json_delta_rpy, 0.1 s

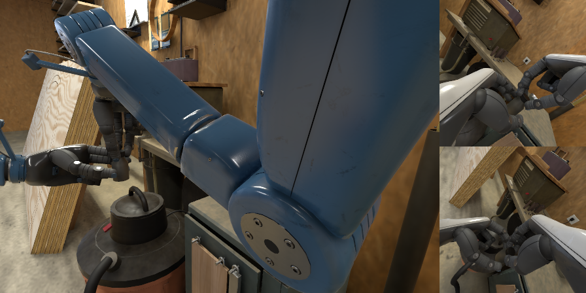R 587 94 175, 0 0 -100, 100 10 -1, 16, tips 22 47 176, 34 85 178, 9 83 178, -15 61 79, -31 60 72. L 587 105 129, 1 -98 -20, -100 -1 2, 50, tips 21 -31 177, 33 -102 178, 9 -103 178, -14 -57 94, -30 -55 85. Camera 53 -195 345, 96 5 -26, 6 -100 3

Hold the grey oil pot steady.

{"right": {"grip": 0.01}}
